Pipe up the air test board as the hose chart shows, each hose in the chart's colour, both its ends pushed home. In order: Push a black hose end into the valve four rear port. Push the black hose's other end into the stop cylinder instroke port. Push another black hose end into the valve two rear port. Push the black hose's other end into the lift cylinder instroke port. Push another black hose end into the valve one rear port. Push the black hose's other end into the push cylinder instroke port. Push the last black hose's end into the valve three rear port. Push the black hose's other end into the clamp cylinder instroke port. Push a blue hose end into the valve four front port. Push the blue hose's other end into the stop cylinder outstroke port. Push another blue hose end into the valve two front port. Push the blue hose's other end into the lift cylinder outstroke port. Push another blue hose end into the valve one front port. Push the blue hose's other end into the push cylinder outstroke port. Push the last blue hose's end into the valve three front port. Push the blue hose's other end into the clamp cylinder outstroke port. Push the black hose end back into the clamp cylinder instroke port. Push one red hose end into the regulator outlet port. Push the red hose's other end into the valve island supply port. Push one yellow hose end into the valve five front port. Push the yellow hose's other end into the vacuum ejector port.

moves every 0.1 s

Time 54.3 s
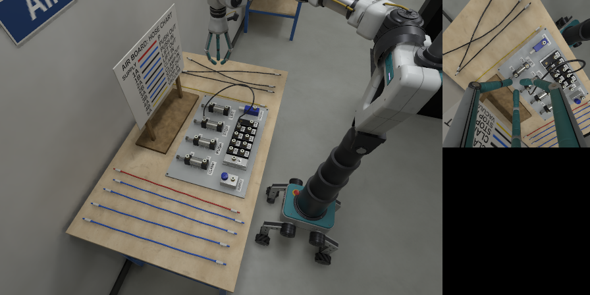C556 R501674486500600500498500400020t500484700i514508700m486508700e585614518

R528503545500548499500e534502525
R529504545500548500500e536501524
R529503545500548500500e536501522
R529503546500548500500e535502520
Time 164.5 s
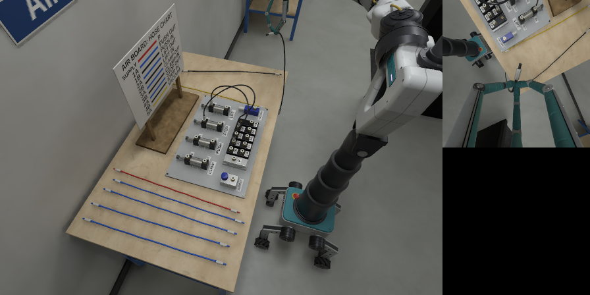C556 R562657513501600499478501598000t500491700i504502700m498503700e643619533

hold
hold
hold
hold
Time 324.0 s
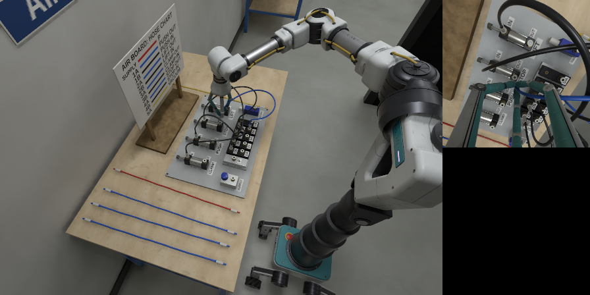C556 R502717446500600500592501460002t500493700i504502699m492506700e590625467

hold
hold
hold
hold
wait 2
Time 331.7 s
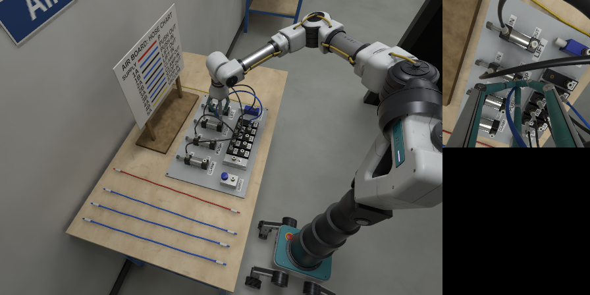C556 R501724447500600500592500460002t500493700i505501699m494508700e588628465

R509488499
R511485499
R512485500e510491505
R511486500t500507498
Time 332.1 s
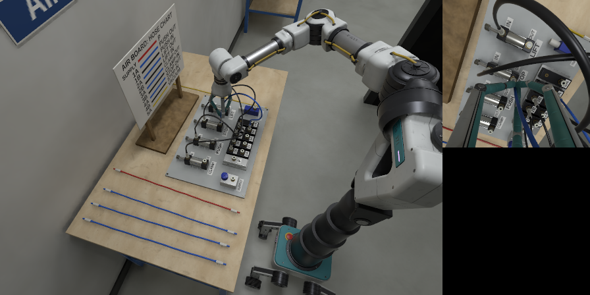C556 R504720448499600500592501460000t500493700i503500699m495506700e592626467

R508490500t500506498i496499498m504494497
R505493499
hold
hold
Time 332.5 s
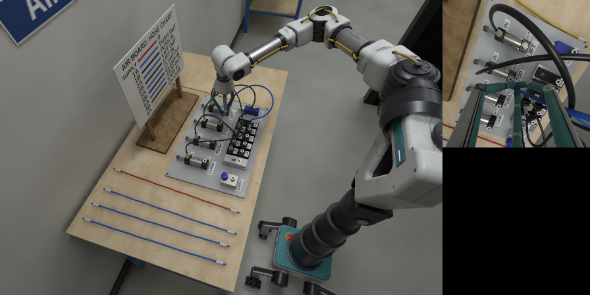C556 R505717448499600500592501460000t500493700i503502699m495506699e593624468

Rm505494498
hold
hold
hold
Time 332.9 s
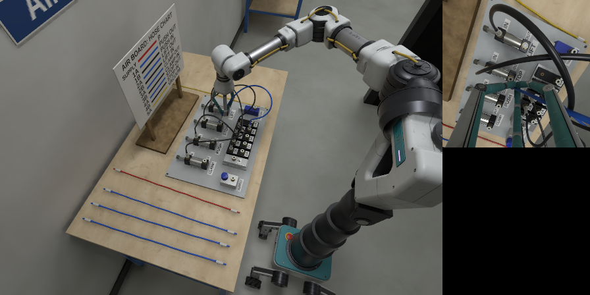C556 R505717448500600500592500460000t500493700i503502699m495506700e593624468

hold
R501497499
R500496499t500503499i498499499m502496499
R500495499t500495499i506503500m495500499
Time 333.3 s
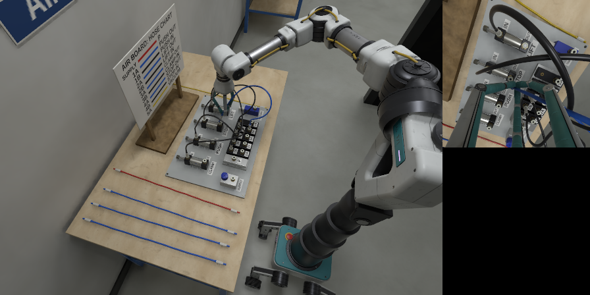C556 R505717448500600500592500460000t500493700i503502699m495506700e593624468

Rt500489500i512507501m490503500
Rt500489500i512507501m490504500
hold
hold
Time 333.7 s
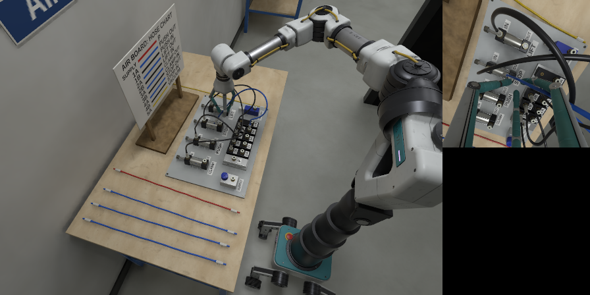C556 R505716448500600500592500460024t500481700i516509700m484509699e593624468

hold
hold
hold
hold
hold
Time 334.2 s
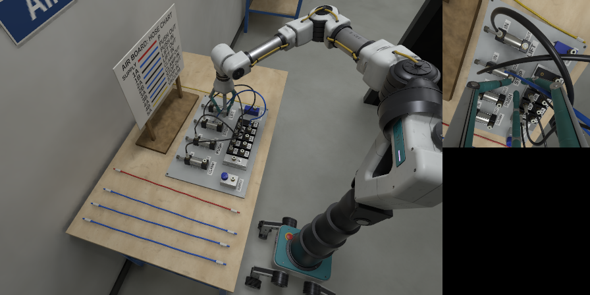C556 R505716448500600500592500460025t500481699i517510700m484509699e593624468

R500501499500498502500
R499503501501496504500
R498506502502494506500
R497507504503492508500
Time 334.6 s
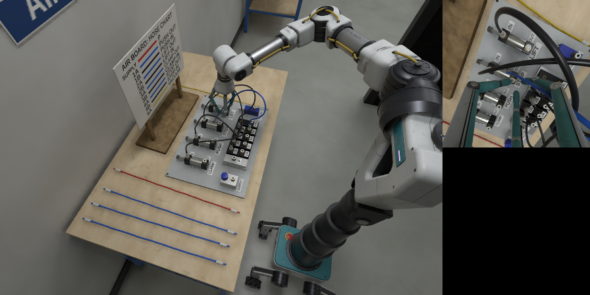C556 R504718449495600501593505464025t500481699i517510700m484509699e595625468

R496509505504490509500
R496510506504489510500
R496511505504489510500
R496510505503489510500
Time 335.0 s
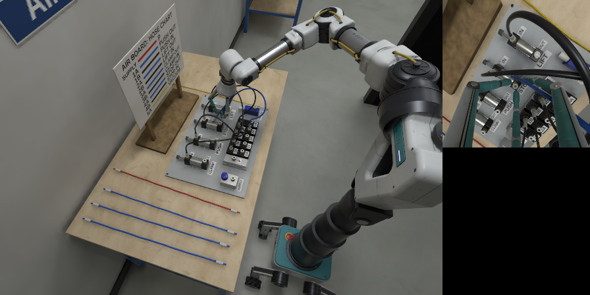C556 R502722451484599505596517477025t500481699i517510700m484509699e599626469

R496509504503491509500
R497508504503492508500
R498505502
R500503501501497503500
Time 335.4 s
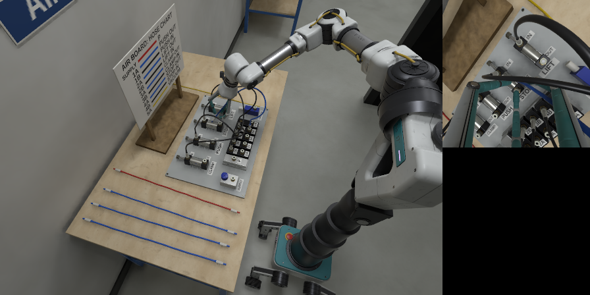C556 R500724453475597506596525485025t500481699i517510700m484509699e603628470

hold
R500499499500499501500
hold
hold
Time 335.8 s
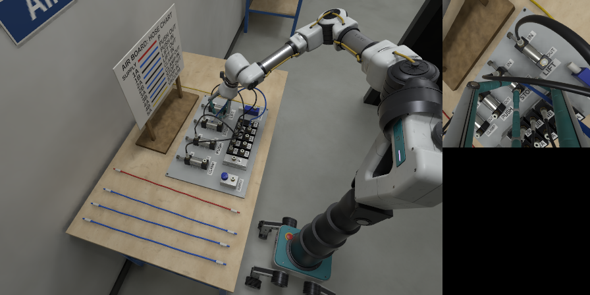C556 R500725453474597505596526487025t500481699i517510700m484509699e604628470

hold
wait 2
R499502499
R496505500
R494508501
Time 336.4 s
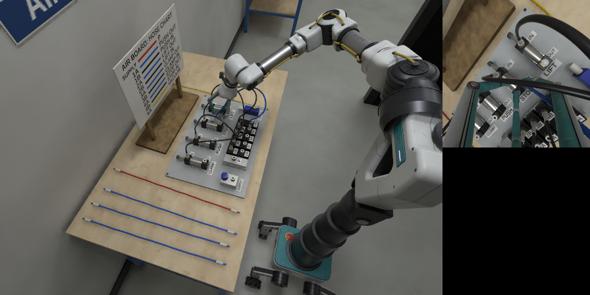C556 R499726454474597505596526486025t500481699i517510700m484509699e603629470

R493509501
R495507501
R497504500
hold
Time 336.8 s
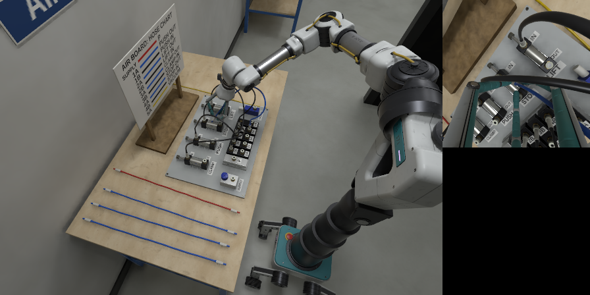C556 R497728454474597505596526487025t500481699i517510700m484509699e601630469

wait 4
Rt500499500
hold
hold
R500499500
Rt500503500i497498500m502499500
R500500500t500502500i496498499
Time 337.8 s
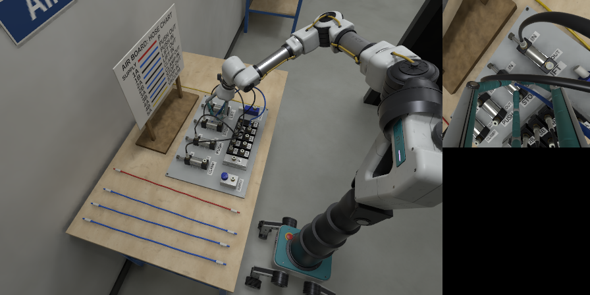C556 R497729454474596505596526486025t500481699i516509700m484509699e601630469

R500500500t500504499i493496498m505497499
Rt500501500i499500500m500499500
Rt500504499i496498499m504498499
Rt500501501i501501501m500500501
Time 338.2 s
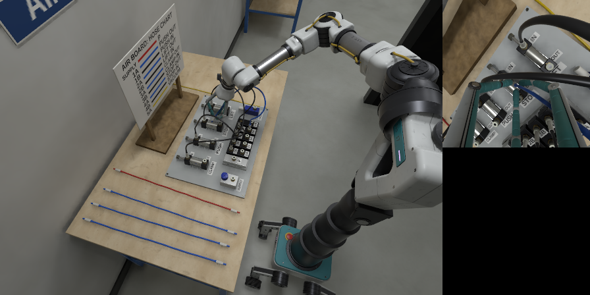C556 R497729455474596505596526486016t500485699i512507699m487507699e601630469

Rt500502499i497498499m503499499
Rt500503499i496497499m504498499
Rt500504500i497498500m503498500
Rt500502501i498499501m502499501
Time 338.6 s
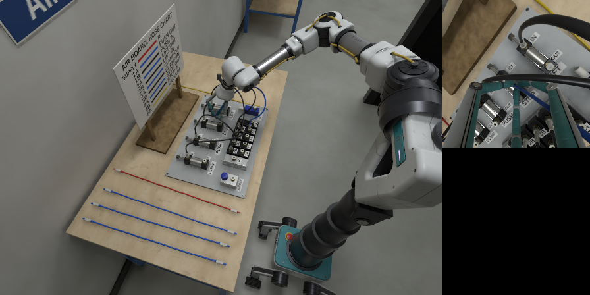C556 R497729455474596505596526487008t500489698i508504698m491505698e601630469

Rt500502501i498499501m502499501
Rt500504501i497498501m503498501
Rt500499500i496498500m499500500
Ri495497500
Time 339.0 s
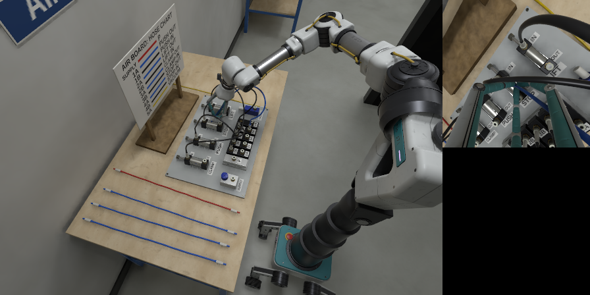C556 R497729455474596505596526487006t500490700i507504700m491505700e601630469

Ri494497499m500500499
Ri494497499
Rt500501499i497498498m502499499
Rt500504499i495497497m506497498
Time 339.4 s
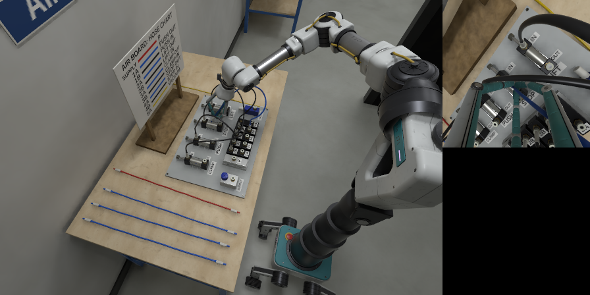C556 R497729455474596505596526487003t500488699i502501699m491505699e601630469

Rt500504499
hold
hold
hold
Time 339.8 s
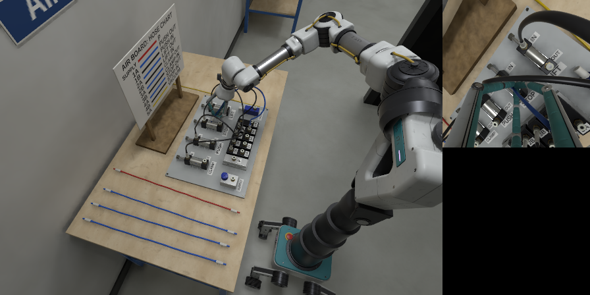C556 R497729455474596505596526487000t500490699i501500698m493505699e601630469

Rt500502501i499500502m502498501
Rt500503501i498500502m503498501
Rt500504500i497499500m504497500
Rt500506499m506496499
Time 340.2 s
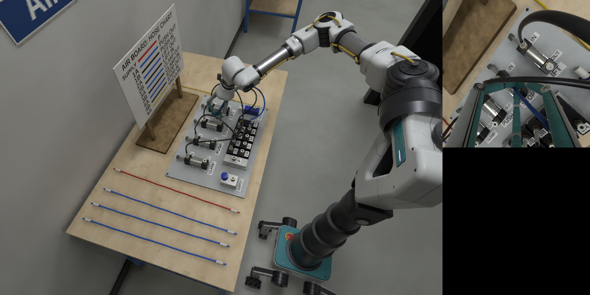C556 R497729455474596505596526487000t500491700i501501701m493505701e601630469

Rt500507499m507495499
hold
Rt500501499i497498499m508494498
Rt500507498i493495497m509493496
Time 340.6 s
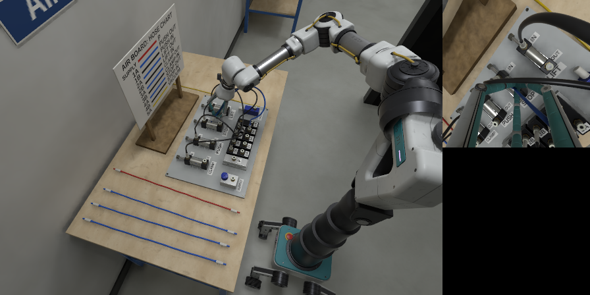C556 R497729455474596505596526487000t500492701i502501701m493506702e601630469

Rt500508497i491495496m510492495
Rm509493495
hold
hold
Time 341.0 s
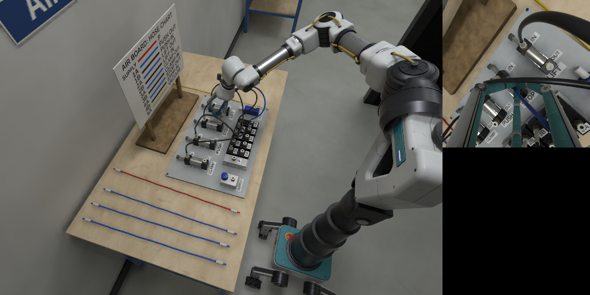C556 R497729455474596505596526487000t500493700i502501700m494505701e601630469

hold
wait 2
Rt500505498i494497497m507494496
Rt500499499i502501499m500498498
Rt500493499i510506499m494502498
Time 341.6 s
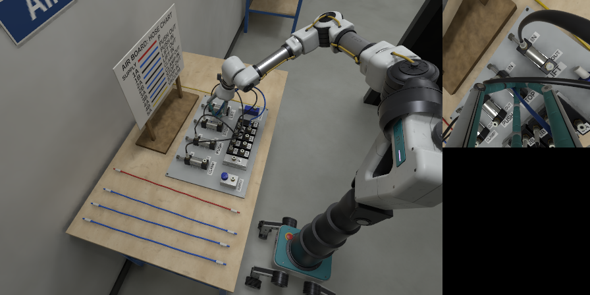C556 R497729455474596505596526487001t500491699i504502700m493505700e601630469

Rt500492500i512507500m492503499
Rt500493500
Rt500496500
hold
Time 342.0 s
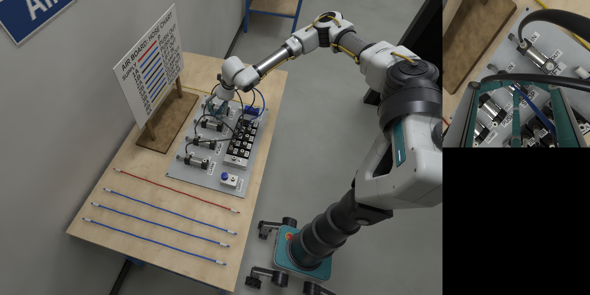C556 R497729455474597505596526487020t500483699i514508700m486508699e601630469

R501498499
R500498498t500501500
R498497496
R498498495
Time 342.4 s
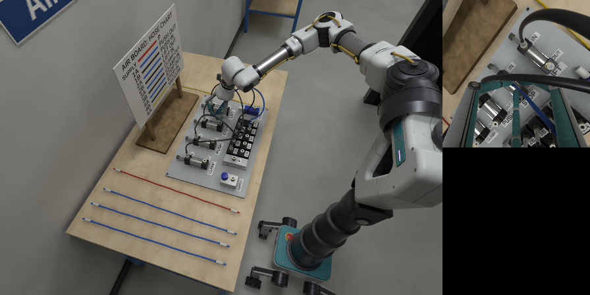C556 R496729454474596505596526487020t500483699i515508700m486508700e601630469

R498498496
hold
hold
hold
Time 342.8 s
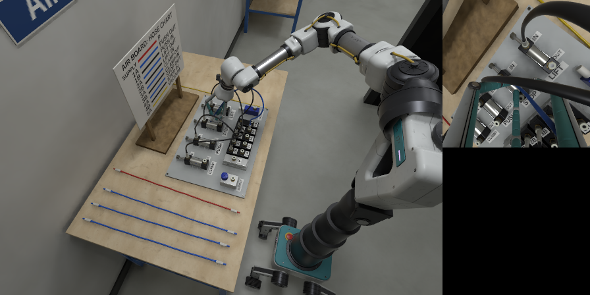C556 R496729454474596505596526487020t500484699i515508700m486508700e600630469

hold
Rt500500501
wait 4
Rt500500499
R501499499500499500500
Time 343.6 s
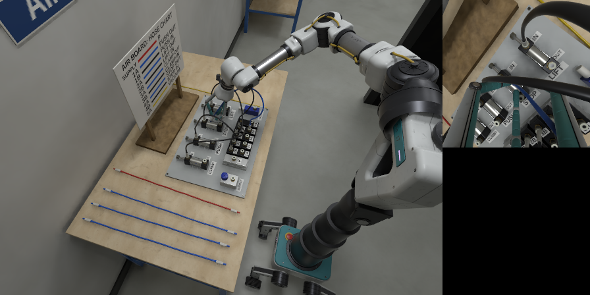C556 R496729454474596505596526487020t500484700i515508700m486508700e600630469

R501499499498496500500
R500499501496493501500
R500498502495491501500
R500498502495491501500
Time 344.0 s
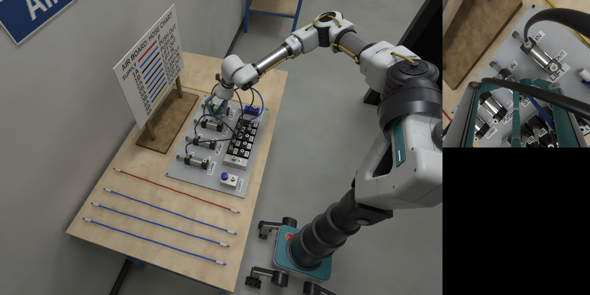C556 R496729454474596500596526492020t500484699i515508700m486508700e601630469

hold
hold
hold
Rt500502500i497498499m503499500
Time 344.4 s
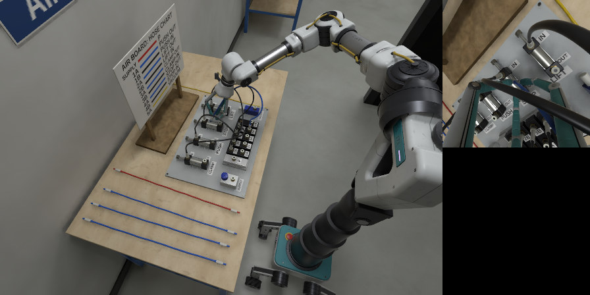C556 R495729454473596496596527496020t500484699i514508700m486508700e602630470

R500499499i495497499m504498499
Rt500503499i493496498m505497498
Rt500500501i499500500m501500500
Rt500503499i497498499m504498499
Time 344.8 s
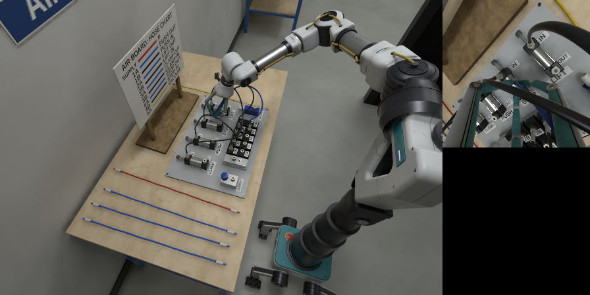C556 R495729454473596496596527496011t500486699i509505699m490506699e601630469

Rt500503499
Rt500501500i502501501m498501501
hold
Rt500499501i503502501
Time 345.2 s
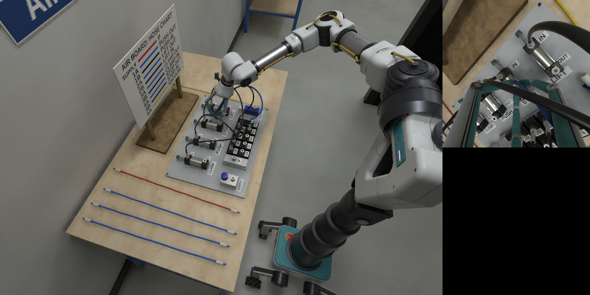C556 R495729454473596496596527496012t500487699i511506700m489506699e601630469

Ri501501500
Rt500500501
hold
hold
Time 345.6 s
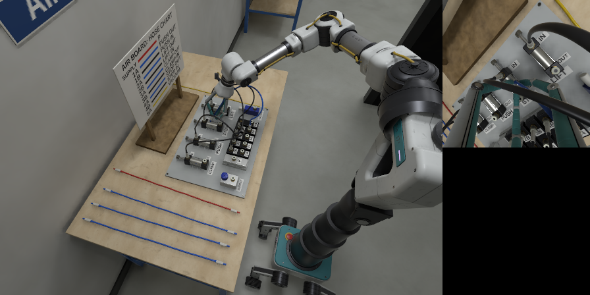C556 R495729454473596496596527496013t500487700i511507699m489507699e601630469

hold
hold
hold
R500498500503499500500t500500499
R499498501505499500500
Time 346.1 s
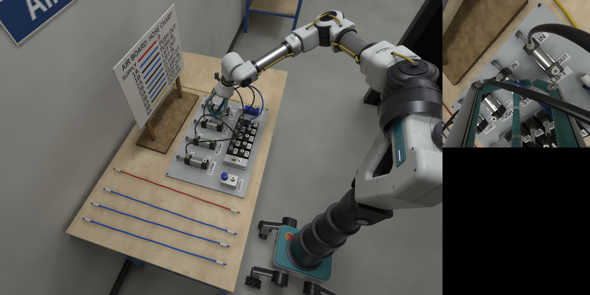C556 R495729454473596497596527496013t500487700i511507699m489507699e601630469

R499498501
hold
hold
hold
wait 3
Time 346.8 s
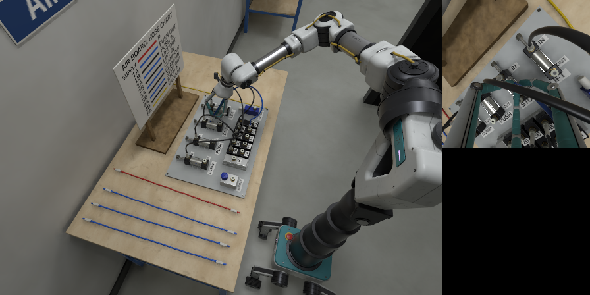C556 R495729455473596500596527498013t500487699i511507699m489507699e601630469

R500499499
R500499500t500502500i498498500m502498500
Rt500504500i496497500m504497500
Rt500504500i496497500
Rt500499500i495497500m504498500
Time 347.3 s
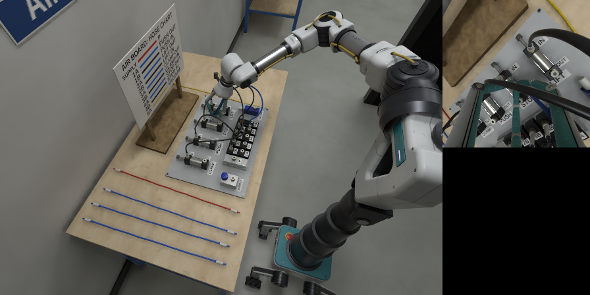C556 R495729456473596500596527498006t500490700i509506700m493504699e601630469

Ri495497500m504498500
Ri494496499m504498500
Ri493496499m500500499
Rm500501500
